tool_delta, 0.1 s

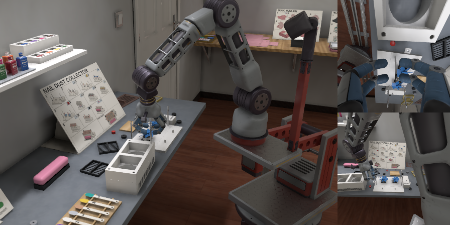R -73 650 1290, 4 97 25, -99 0 16, 22, tips 18 -19 131, 18 19 131, -18 19 131, -18 -19 130. Base. Camera 1530, 0 40 92, 100 0 0

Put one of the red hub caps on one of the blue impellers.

R506500518500500500501t500500500i500501500m500501500r500499500 B500500500
